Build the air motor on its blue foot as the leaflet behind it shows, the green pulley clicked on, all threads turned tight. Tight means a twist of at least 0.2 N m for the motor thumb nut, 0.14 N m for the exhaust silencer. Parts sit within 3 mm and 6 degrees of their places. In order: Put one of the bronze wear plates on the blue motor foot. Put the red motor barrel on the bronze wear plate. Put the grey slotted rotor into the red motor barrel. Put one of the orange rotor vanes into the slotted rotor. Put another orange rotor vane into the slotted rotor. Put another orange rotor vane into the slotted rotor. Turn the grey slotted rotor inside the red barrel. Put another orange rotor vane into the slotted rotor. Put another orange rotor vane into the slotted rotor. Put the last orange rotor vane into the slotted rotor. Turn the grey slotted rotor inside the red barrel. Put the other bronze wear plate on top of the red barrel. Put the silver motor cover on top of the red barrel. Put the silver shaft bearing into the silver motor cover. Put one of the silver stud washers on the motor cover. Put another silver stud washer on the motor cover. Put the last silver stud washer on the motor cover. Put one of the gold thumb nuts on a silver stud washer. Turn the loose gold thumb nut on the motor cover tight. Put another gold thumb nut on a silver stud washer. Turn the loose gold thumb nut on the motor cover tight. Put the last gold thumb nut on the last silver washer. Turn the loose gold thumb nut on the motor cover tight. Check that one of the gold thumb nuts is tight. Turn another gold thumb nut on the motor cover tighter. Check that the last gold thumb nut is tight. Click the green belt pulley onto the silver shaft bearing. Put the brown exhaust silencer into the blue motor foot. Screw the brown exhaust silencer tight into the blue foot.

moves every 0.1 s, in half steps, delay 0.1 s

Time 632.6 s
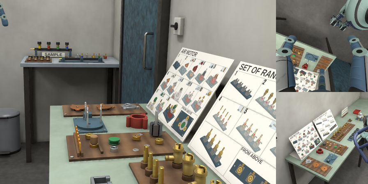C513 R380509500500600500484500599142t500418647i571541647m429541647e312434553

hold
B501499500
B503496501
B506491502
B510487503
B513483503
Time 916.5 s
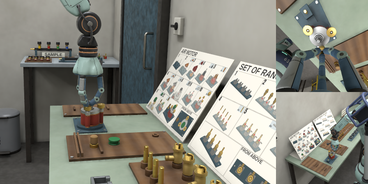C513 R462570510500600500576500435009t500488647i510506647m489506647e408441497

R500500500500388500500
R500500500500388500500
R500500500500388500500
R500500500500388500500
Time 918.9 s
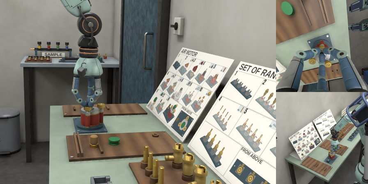C513 R462570511499600500425500566008t500488647i510505646m490506646e409441498

R499512498498616501500t500501500
R499512498498614501500i500502502m498501502
R499512498500612500500
R499512498501614502500i500503502
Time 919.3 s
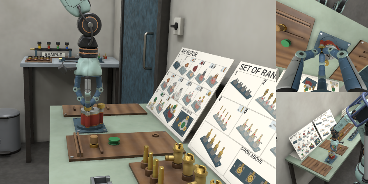C513 R462570511500600500499500600007t500487647i510505646m490505646e408441498

R500512500499616503500i501503502m498502502
R500512500499616503500i501504502
R497512499500614500500t500502499
R497512499500614500500
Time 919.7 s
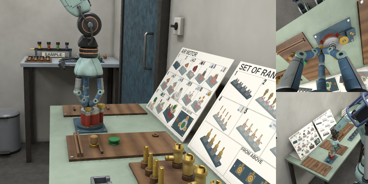C513 R463570510500600501574500567007t500487647i510504646m490505646e408441497

R498512501499614503500i502505502m498503502
R498512501499616503500
R498512501501616502500
R500512500501616502500t500501499
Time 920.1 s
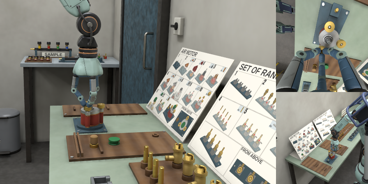C513 R462570510501600500599499490007t500488647i509505646m490506646e408441497

R501512502501616502500i503505502
R501512502500614500500t500499500
R501512502500614500500
R501512502500616500500i504505502
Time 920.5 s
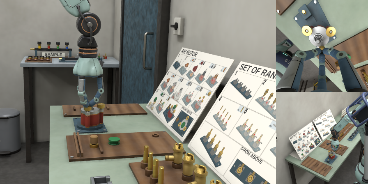C513 R462570510501600500558499419007t500489646i509506646m489506646e408441498

R500512500500614500500
R500512500502614499500
R500512500502614499500
R500512500500616500500m498501502
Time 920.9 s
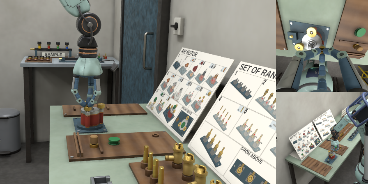C513 R462570510501600499478499403008t500488646i510506646m490507646e408441498

R500512500501614502500i504504502m498500502
R500512500500606500500
R500512500500568500500
Ri504503503
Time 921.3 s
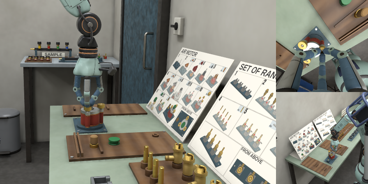C513 R462570510500600500413500450008t500488646i510507646m490507646e408441498

Rm497500503
Rm496500503
hold
R502506499m496500502
R502500499500494500500m495500502
